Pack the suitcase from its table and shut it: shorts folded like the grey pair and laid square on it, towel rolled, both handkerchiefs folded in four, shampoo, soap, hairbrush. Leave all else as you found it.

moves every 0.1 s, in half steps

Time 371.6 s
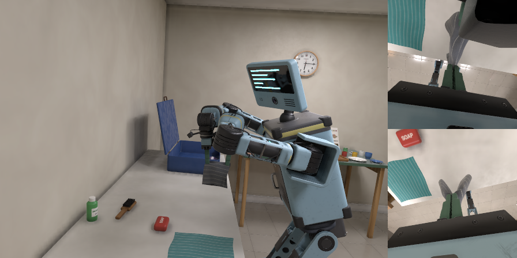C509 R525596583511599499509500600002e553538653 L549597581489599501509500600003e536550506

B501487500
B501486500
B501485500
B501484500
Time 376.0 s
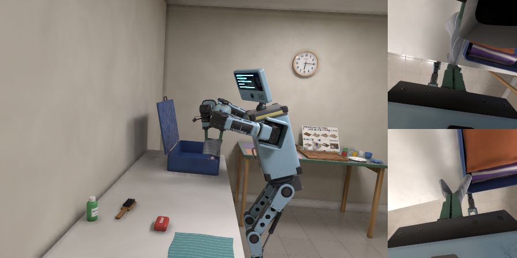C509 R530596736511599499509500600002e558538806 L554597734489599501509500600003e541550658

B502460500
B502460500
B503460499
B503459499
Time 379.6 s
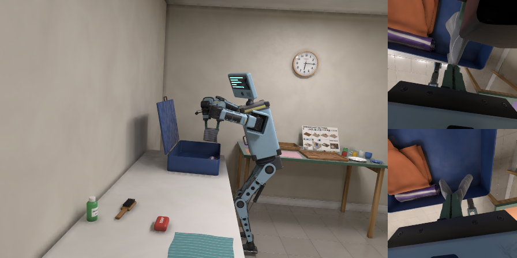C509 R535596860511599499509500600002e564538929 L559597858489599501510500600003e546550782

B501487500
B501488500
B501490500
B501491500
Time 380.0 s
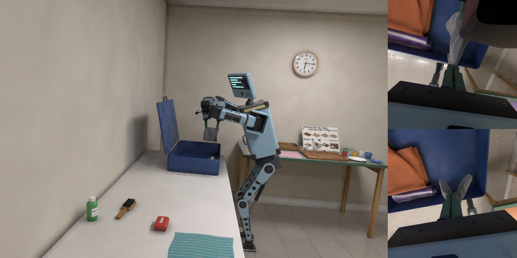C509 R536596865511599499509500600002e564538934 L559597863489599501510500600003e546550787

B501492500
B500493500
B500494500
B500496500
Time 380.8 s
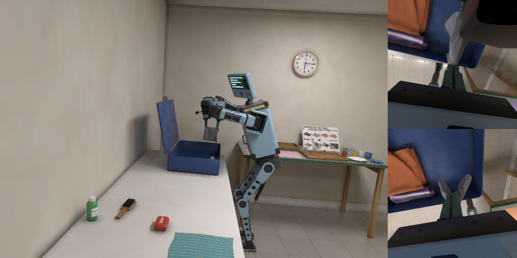C509 R536596869511599499509500600002e564538938 L559597867489599501510500600003e546550791

hold
R500500500 L500500500
hold
hold
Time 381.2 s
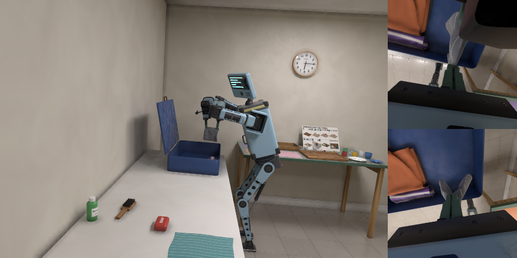C509 R536596869511599499509500600002e564538938 L559597867489599501510500600003e546550791

hold
hold
hold
hold
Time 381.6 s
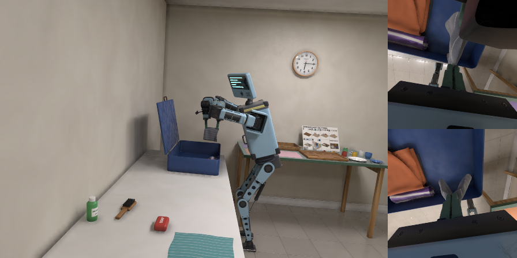C509 R536596869511599499509500600002e564538938 L559597867489599501510500600003e546550791

hold
hold
hold
hold
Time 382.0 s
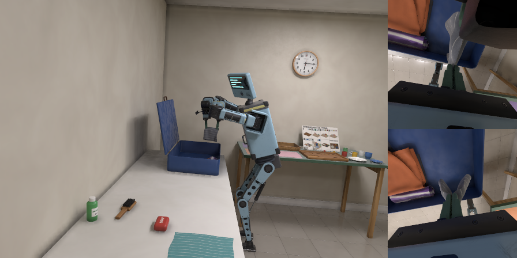C509 R536596869511599499509500600002e564538938 L559597867489599501510500600003e546550791

R467516509500502500500 L468514508500502500500
R436530520502504501500 L437530518
R427540523 L428540521500502500500
R435538521 L436538520
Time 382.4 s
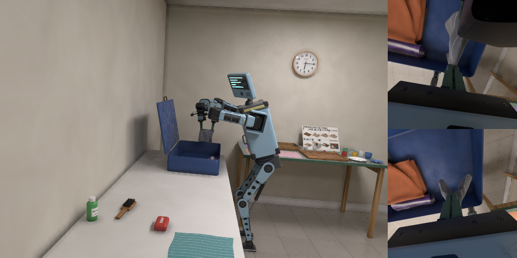C509 R523603872511599499511500599002e562543936 L547603870489599501511500599003e546554792

R449540522 L451540520
R462540520 L462542520500500500500
R471546519 L469548520
R476550518 L475552519
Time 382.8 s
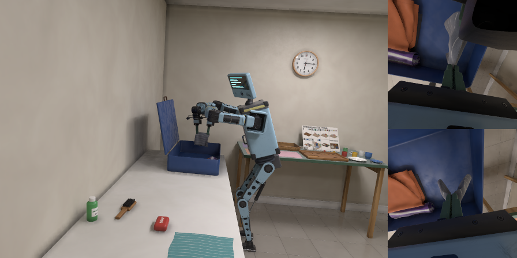C509 R516611876511599499511500599002e560549935 L540611874490599501511500599003e545560796

R482554519 L482554519e498524518
R486554522 L487554520e498522518
R490550522 L491550521
R496542524 L496542524
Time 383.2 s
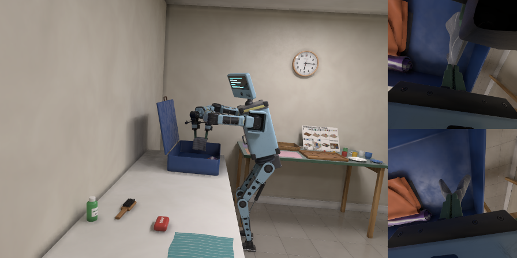C509 R513622880511599499511500599002e559556937 L536623878490599501511500599003e544566800

R500530532 L500532532
R503524538 L505524539
R505520547 L505518547
R507518548 L507518548
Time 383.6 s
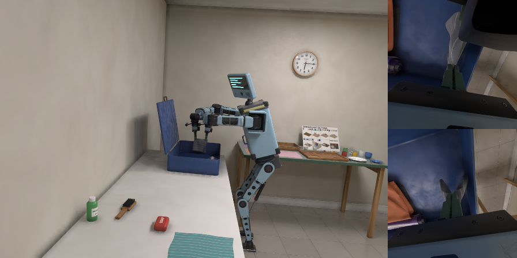C509 R513629890510599499511500599002e560558944 L537629888490599501511500599003e545569809

R505516539 L505516539
R503514528 L503514528
R500516514 L501516513
R501516503 L502518501
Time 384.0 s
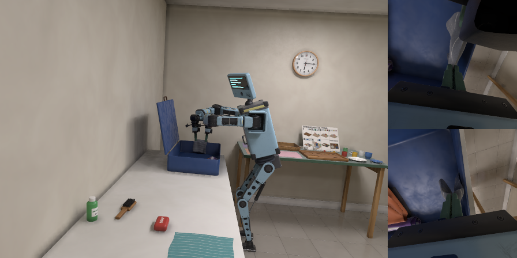C509 R514632895510599499511500599002e561560949 L538633893489599501511500599003e545572815

R501516496 L501516496
R498512492 L498510492
R497506486 L499506487
R497502479 L499502480e497494479
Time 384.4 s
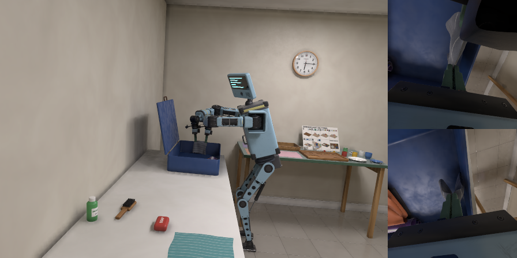C509 R514634893510599499511500599002e561561947 L538635891489599501511500599003e545573813

R497500469 L497500469e496492471
R496500463 L496500463e496496463
R495502461 L497502462e498500463
R496500463 L496500463e498498463
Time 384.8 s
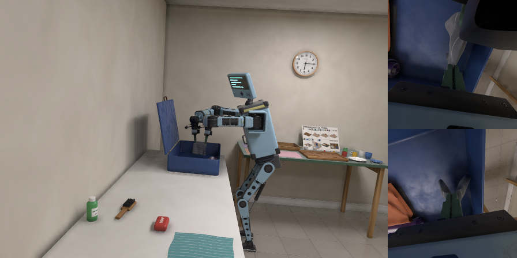C509 R513634885510599499511500599002e559562941 L536635883489599501511500599003e545572806

R495502468 L495502468e499500466
R497508472503500499500 L497508469501500498500e500504468
R496508473 L497508472503500499500
R496514473504500501500 L497512472506500499500
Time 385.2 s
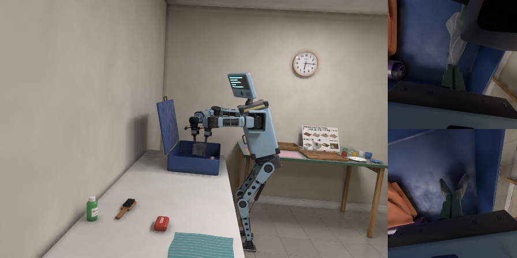C509 R512636879511599500511498599002e558563934 L536636876490599503511498599003e545573799

R496516473507500500500 L498516474506500499500
R497514476507500500500 L498516477506500499500
R499510487 L499510487
hold
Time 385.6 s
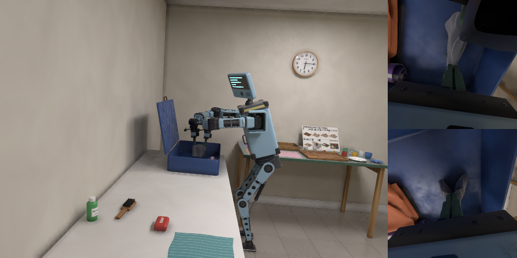C509 R512639875511599504511495599002e558566926 L535639873490599506511495599003e545575792

hold
hold
R498500499
hold
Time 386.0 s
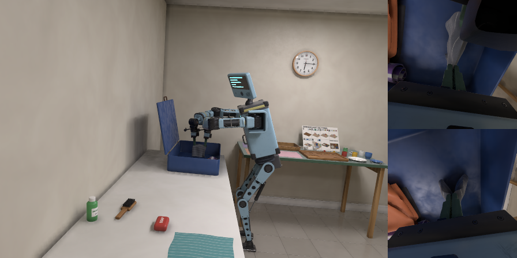C509 R512638875511599504511495599002e558566926 L535639873490599506511495599003e545575792

hold
hold
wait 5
R501472503 L501472503
R501444506 L501446506
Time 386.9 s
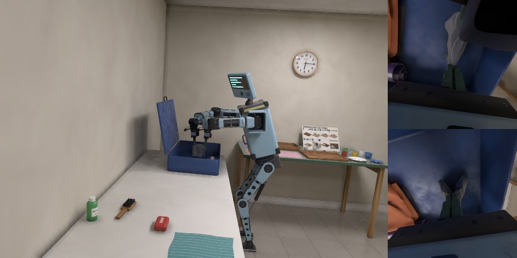C509 R512638875511599504511495599002e558565927 L535639873491599506511495599003e545574792

R501432510 L501432510
R503436514 L503436514
R499434519 L502434518e497460515
R502434523e505456521 L503432524e498458521
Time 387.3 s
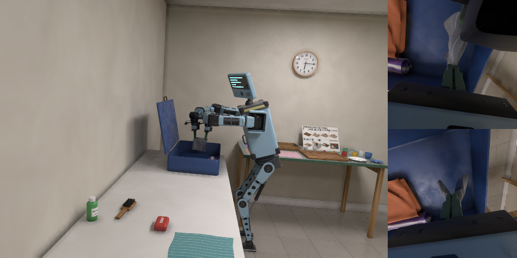C509 R512622878511599504511495599002e559556931 L536622876490599506511495599003e544566795

R503430531 L503428531e500460529
R505422539 L507424541e502458540
R507428550 L507430550
R508442560 L508442560
